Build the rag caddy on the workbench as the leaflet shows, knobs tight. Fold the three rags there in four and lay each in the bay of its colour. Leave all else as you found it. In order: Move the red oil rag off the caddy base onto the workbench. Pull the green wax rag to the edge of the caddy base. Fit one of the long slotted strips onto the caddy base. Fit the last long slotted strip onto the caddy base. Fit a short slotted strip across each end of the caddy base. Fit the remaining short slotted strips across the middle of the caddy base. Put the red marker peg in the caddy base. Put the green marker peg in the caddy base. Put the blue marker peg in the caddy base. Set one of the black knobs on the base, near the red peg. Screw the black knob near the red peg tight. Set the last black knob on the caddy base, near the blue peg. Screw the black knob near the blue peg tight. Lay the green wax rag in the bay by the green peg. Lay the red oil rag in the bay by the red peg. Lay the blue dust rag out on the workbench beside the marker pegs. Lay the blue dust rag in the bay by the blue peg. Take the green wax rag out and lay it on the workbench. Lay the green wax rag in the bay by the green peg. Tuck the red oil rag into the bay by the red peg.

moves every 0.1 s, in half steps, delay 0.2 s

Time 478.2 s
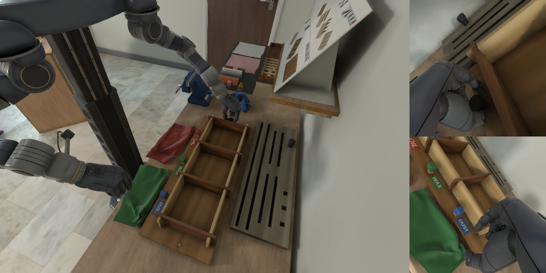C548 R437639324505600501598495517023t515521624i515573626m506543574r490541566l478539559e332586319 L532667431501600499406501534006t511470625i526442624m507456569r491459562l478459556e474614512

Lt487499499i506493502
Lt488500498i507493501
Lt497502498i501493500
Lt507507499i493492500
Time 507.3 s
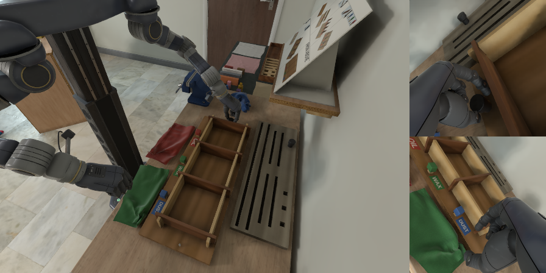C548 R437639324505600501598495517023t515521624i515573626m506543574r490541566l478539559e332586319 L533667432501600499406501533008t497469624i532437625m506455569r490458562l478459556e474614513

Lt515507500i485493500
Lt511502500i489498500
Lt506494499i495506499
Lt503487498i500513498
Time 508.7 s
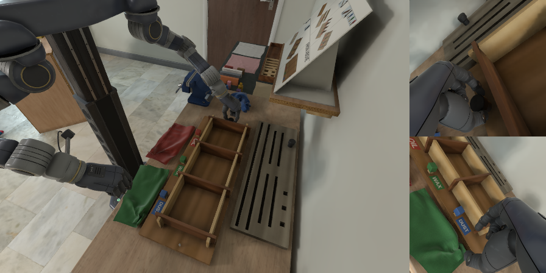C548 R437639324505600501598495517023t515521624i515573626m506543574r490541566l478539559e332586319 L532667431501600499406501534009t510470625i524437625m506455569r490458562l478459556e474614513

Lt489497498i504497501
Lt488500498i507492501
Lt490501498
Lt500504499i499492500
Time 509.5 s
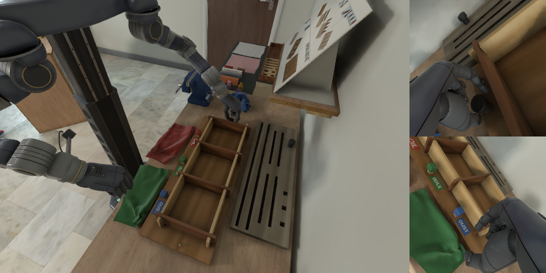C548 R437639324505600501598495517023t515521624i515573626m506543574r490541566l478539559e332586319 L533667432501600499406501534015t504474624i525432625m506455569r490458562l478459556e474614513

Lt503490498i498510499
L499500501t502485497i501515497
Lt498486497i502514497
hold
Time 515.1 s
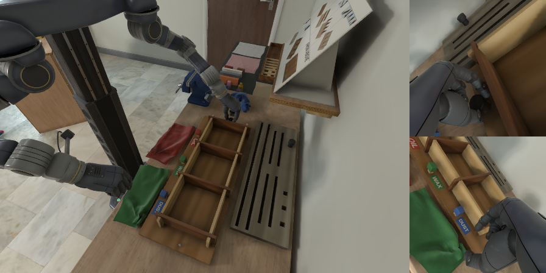C548 R437639324505600501598495517023t515521624i515573626m506543574r490541566l478539559e332586319 L533667431501600499406501533007t498469625i532439625m506455569r490458562l478459556e474614513

Lt514507500i485493500
Lt501500500i499500500
Lt499500500i501500500m500501501r500500501
Lt506502500i494499500m500501504r500500502l500500502
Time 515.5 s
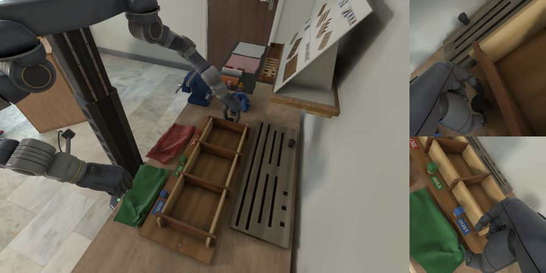C548 R437639324505600501598495517023t515521624i515573626m506543574r490541566l478539559e332586319 L533667432501600499406501534017t508475625i521430626m506455569r490458562l478459556e474614513

Lm500501504
Lt507504500i494497500m500501503r500500502
Lt502503500i498498500l500500501
Lm500500501
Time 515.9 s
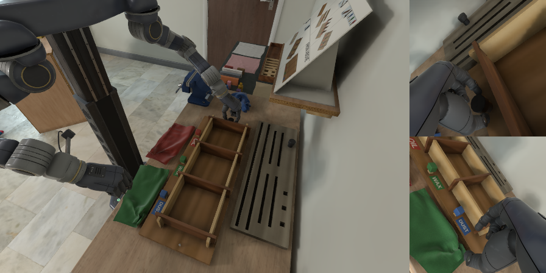C548 R437639324505600501598495517023t515521624i515573626m506543574r490541566l478539559e332586319 L533667431501600499406501534019t514477625i516429626m506456573r490459564l478460558e474614513

L499500501r500501501l501501501
L499502501
Lr500501501
hold
L499500501
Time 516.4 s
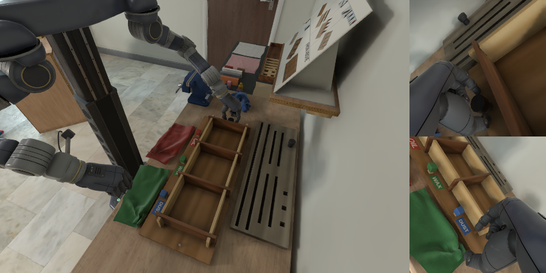C548 R437639324505600501598495517023t515521624i515573626m506543574r490541566l478539559e332586319 L533667431501600499406501534022t515479625i515427626m506456574r490459565l479461559e474614513

hold
hold
L499502501
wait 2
L497500500
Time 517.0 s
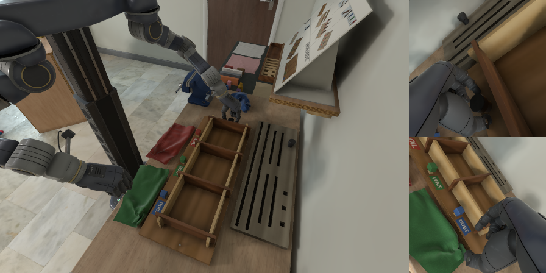C548 R437639324505600501598495517023t515521624i515573626m506543574r490541566l478539559e332586319 L533668431501600499406501534022t515479625i515427626m506456574r490460566l479461559e473615513

hold
L499500501
L499500501
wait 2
L499498501
L499496501
L499494501
L499494501
hold
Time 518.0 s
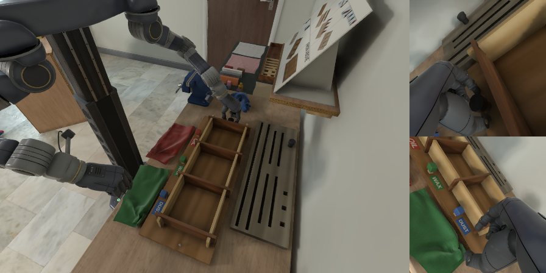C548 R437639324505600501598495517023t515521624i515573626m506543574r490541566l478539559e332586319 L533667432501600499406501534022t515479625i515427626m506456574r490460566l479461559e473615513

L499496501
hold
hold
hold
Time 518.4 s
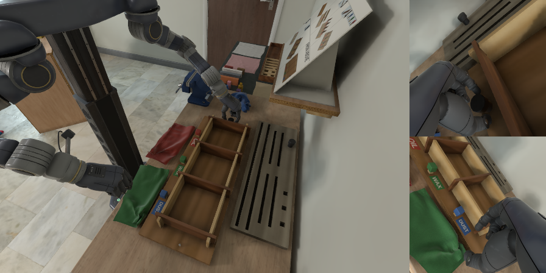C548 R437639324505600501598495517023t515521624i515573626m506543574r490541566l478539559e332586319 L533667432501600499406501534022t515479625i515427626m506456574r490460566l479461559e473614513

Lt501493500i500507500
hold
Lt500493499i500507499
Lt500494499i500502499
Li500507499
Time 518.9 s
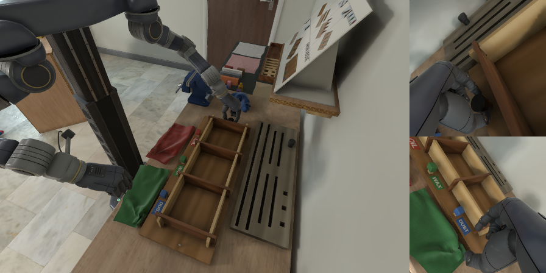C548 R437639324505600501598495517023t515521624i515573626m506543574r490541566l478539559e332586319 L533667432501600499406501534013t515473625i515432626m506456574r490460566l479461559e473614513

Lt500490497i501512497m500500497r500500498l500500498
Lt501486496i502516496r500500497
Lm500500497r500500497l501500497
Lm500500497r500500497
Lm500500497r500500497l501499498
Lm500500497r500500497l500500498
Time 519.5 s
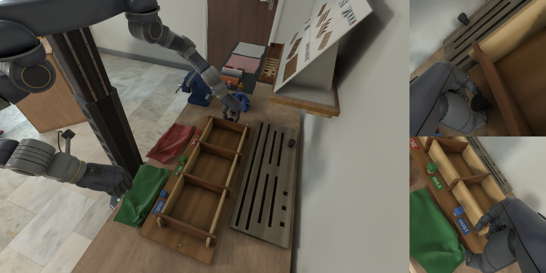C548 R437639324505600501598495517023t515521624i515573626m506543574r490541566l478539559e332586319 L533667431501600499406501534012t515472624i515433626m507456571r490460563l479461556e473614513

hold
Lm500500497r500499497l500500498
hold
Lm500500497r500499498l500499498
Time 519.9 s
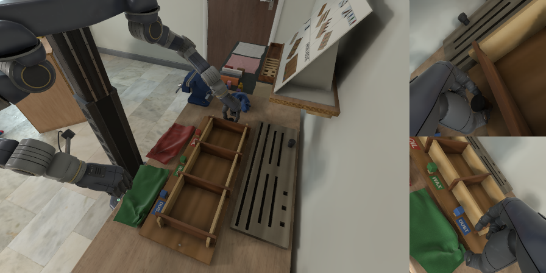C548 R437639324505600501598495517023t515521624i515573626m506543574r490541566l478539559e332586319 L533667431501600499406501534012t515472624i515433626m507456567r490460559l479460554e473614513

hold
Lm500499498r500499499l500499499
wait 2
Lt500493498i501507498
Lt499500500i500501500
Lt500501500i500499500m500501501
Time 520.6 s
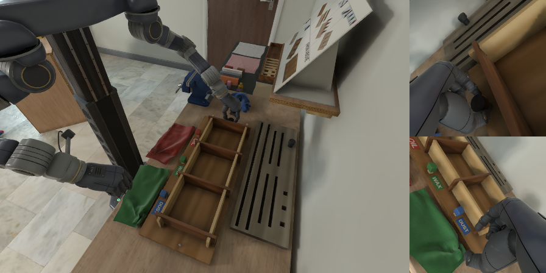C548 R437639324505600501598495517023t515521624i515573626m506543574r490541566l478539559e332586319 L533667431501600499406501534014t515473624i515432626m507455563r490458557l478459552e473614513

Lt500503500i500498500
Lt500503500i500497500
hold
Lm500500501r500501502l500501501
Lm500500505r500501504l500500503
Lm500500506l500501504
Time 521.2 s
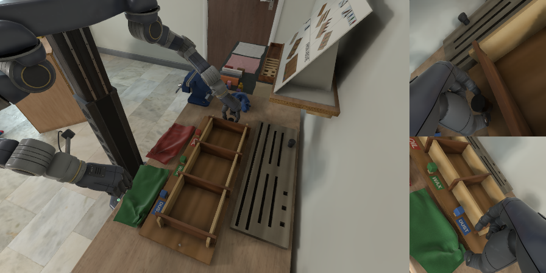C548 R437639324505600501598495517023t515521624i515573626m506543574r490541566l478539559e332586319 L533667432501600499406501534018t515476624i515429626m507456564r490459557l478459552e473614513

Li500501500m499500506r499499504l500501502
Lm499500505r500500504l501502503
Lr500499503l501501504
Lm500500502r500500502
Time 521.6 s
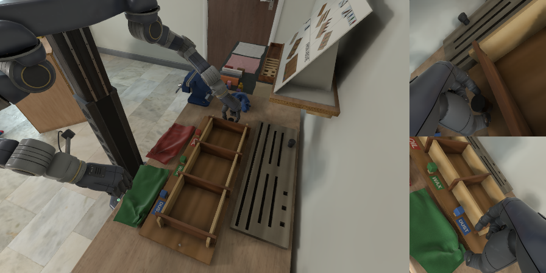C548 R437639324505600501598495517023t515521624i515573626m506543574r490541566l478539559e332586319 L533667432501600499406501534018t515476624i515429626m506457572r490459563l478461556e473614513

Lr500500502
L499500501500488500500m500500501
L499500501500468500500r500501501
L499498499500454500500
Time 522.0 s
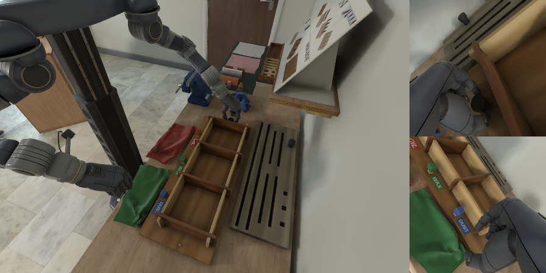C548 R437639324505600501598495517023t515521624i515573626m506543574r490541566l478539559e332586319 L533667432501600499405501530018t515476624i515429626m506457574r490459565l479461559e473615512

L499498499500450500500
L499500501500450500500
L499500501500448500500
L499498501500450500500
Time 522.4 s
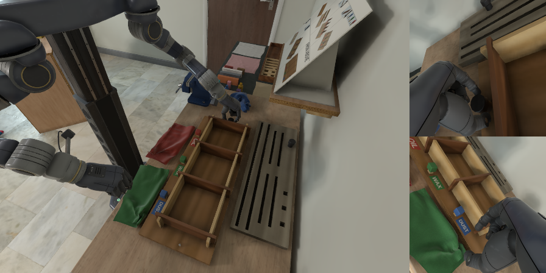C548 R437639324505600501598495517023t515521624i515573626m506543574r490541566l478539559e332586319 L533667431501600499400501494018t515476624i515429626m506457574r490460566l479461559e473625502

L499500501500452500500
L499500501500454500500
L499500501500460500500
L499500501500478500500
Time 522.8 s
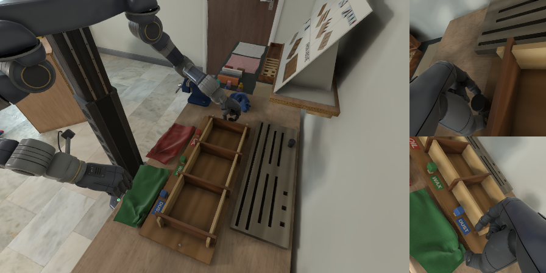C548 R437639324505600501598495517023t515521624i515573626m506543574r490541566l478539559e332586319 L533667431501600499409500458018t515476624i515429626m506457574r490460566l479461559e474632490

hold
hold
hold
L499500499
hold
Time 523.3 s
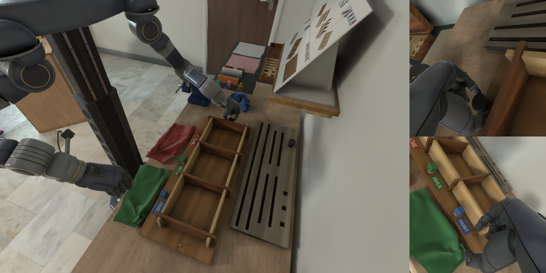C548 R437639324505600501598495517023t515521624i515573626m506543574r490541566l478539559e332586319 L533667432501600499414501449018t515476624i515429626m506457574r490460566l479461559e475633488

hold
Lt500498500i500504500
Lt500495500i500508500
Lt500495500i500503499
Lt500495500
Lt500499500i501507499
Lt500495498i501512498m500500499r500500499
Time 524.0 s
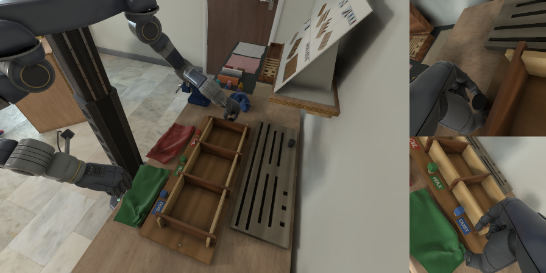C548 R437639324505600501598495517023t515521624i515573626m506543574r490541566l478539559e332586319 L533666432501600499414501450013t515472625i515431626m506457574r490460566l479461559e475633487

Lt501490497i502517496m500500497r500500497l500500498
Lt501487496i503519495m500500497l501500497
Lt501488497i503518495m500500497r500500497
Lm500500497r500500497l501499497
Lm500500497r500500497
L500502500m500500497r500500497l500500498
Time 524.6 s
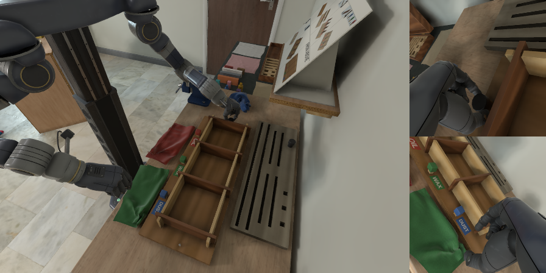C548 R437639324505600501598495517023t515521624i515573626m506543574r490541566l478539559e332586319 L533666432502600499414501450011t515471624i515433626m506457570r490460562l479461556e475633487

Lm500500497r500499497l500500498
hold
Lm500500497r500499498l500499498
hold
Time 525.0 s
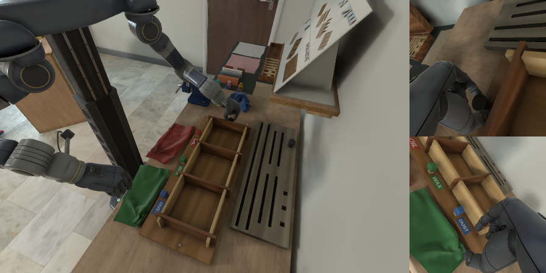C548 R437639324505600501598495517023t515521624i515573626m506543574r490541566l478539559e332586319 L533666432501600499414501450012t515472624i515433626m506457566r490459558l479460553e475633488

hold
L500500500500504500500m500499499r499499499l500499499
L500500500500516500500
L500500500500526500500
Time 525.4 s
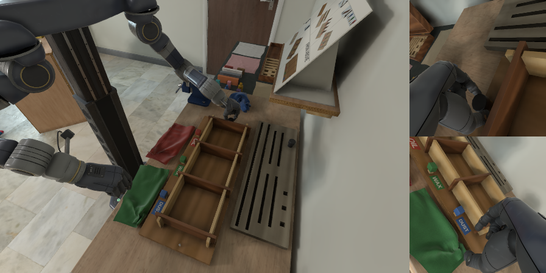C548 R437639324505600501598495517023t515521624i515573626m506543574r490541566l478539559e332586319 L533666432501600499413501450012t515472624i515433626m506456564r490458557l478459551e475633488

L499500501500530500500
L497498503500532500500
L499498501500532500500
L500500500499530499500t495487496m500499499r500499499
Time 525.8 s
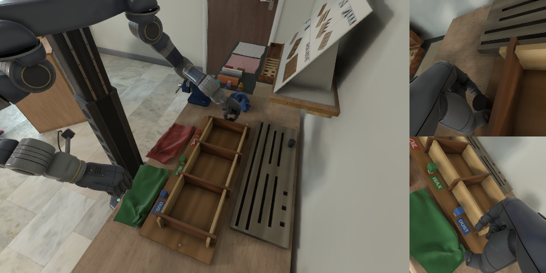C548 R437639324505600501598495517023t515521624i515573626m506543574r490541566l478539559e332586319 L533666432501600500405501469012t519472624i515434626m506456563r490458556l478459551e472631494

L499498499499522499500
L497500503500514500500
L497500503500512500500t493487496
L497500503500510500500
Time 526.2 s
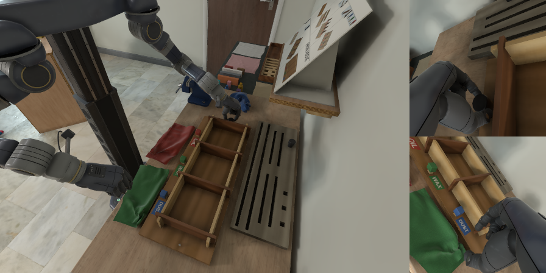C548 R437639324505600501598495517023t515521624i515573626m506543574r490541566l478539559e332586319 L533666432501600499401501484012t520472624i515434626m506455562r490457556l478458551e471630498

L499500501500510500500
L499500501500512500500
L497500503500512500500t491488496
L497498503500510500500
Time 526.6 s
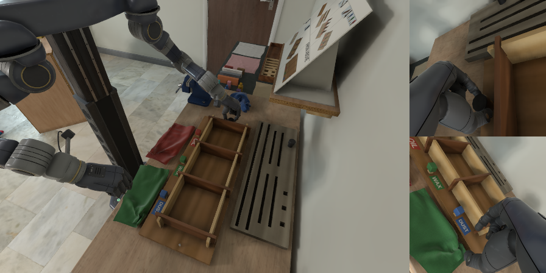C548 R437639324505600501598495517023t515521624i515573626m506543574r490541566l478539559e332586319 L533666432501600499400501493012t520472624i515434626m506455562r490457556l478458551e470628500

L499500501500498500500
hold
hold
hold
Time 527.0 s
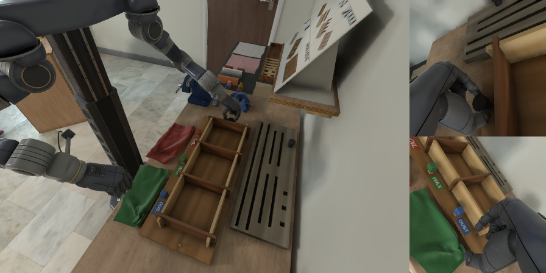C548 R437639324505600501598495517023t515521624i515573626m506543574r490541566l478539559e332586319 L533666432501600499400501494013t517472624i515434626m506455562r490457556l478458551e470628501

hold
L499500501500500500500t495492498i502511497
Lt499498500i501503500
Lt500501500i500499500
Lt500502500i500498500
Lt500503500i500497500
Lt500503500
Lt500501500i500497500m500500501r500500501
Lt499500500i500499499m500501505r500501502l500501501
Lm500501506r500502506l501502505
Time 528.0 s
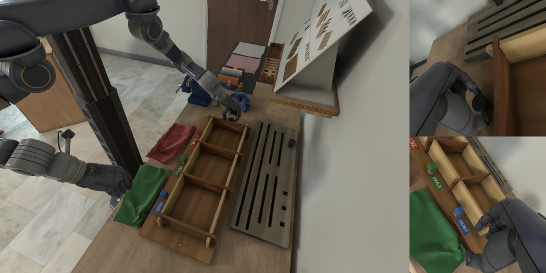C548 R437639324505600501598495517023t515521624i515573626m506543574r490541566l478539559e332586319 L533667432501600500400501494019t517476624i515429626m506455562r490457556l478458551e470628500

L499498501t498500500i500501500m500500506r500501504l500501504
Lm500500506l500501503
Li500501500m500501505r500502503l500500502
Lr500502504
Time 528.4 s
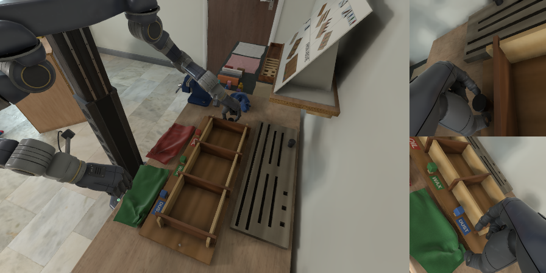C548 R437639324505600501598495517023t515521624i515573626m506543574r490541566l478539559e332586319 L533666432501600499400501494019t515476624i515429626m506456570r490459561l478460555e470628501

Lm500500502l501500502
Lr500500502
L499500501500496500500r500499501l500500502
L499500501500484500500r500499501l500500502
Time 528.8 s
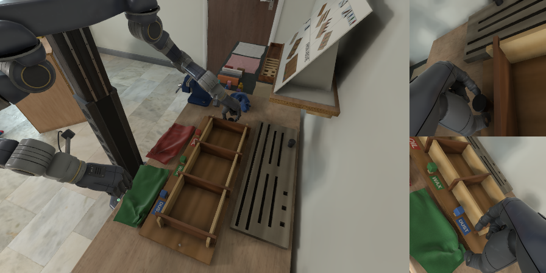C548 R437639324505600501598495517023t515521624i515573626m506543574r490541566l478539559e332586319 L533666432501600499400501494018t515476624i515430625m506457574r490461565l479461558e470628501

L499498499500472500500
L497498497500472500500
L497500500500484500500
hold
